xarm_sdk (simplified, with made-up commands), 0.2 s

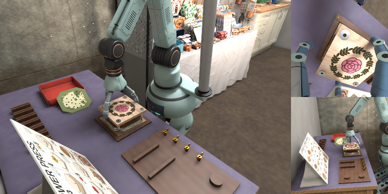R 326 60 71, 1 4 -100, 0 100 4, 142, tips 0 -79 146, 81 40 142, -81 41 141. Base. Camera 690 650 560, -56 -62 -54, -75 66 1
arm.set_servo_cartesian([325.7, 60.4, 71.5, 177.7, 0.4, 179.7])
arm.set_gripper_position(850)
arm.move_thumb(0.0, -78.7, 146.0)
arm.move_index(80.5, 39.8, 141.6)
arm.move_middle(-81.4, 40.7, 140.6)
base.move(0.0, 0.0, 0.0)

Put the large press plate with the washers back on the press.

arm.set_servo_cartesian([322.8, 57.5, 68.9, 177.6, 0.4, 179.7])
arm.move_thumb(0.0, -78.8, 146.0)
arm.move_index(64.8, 37.6, 147.8)
arm.move_middle(-64.8, 38.1, 146.6)
base.move(0.0, -0.1, 0.0)
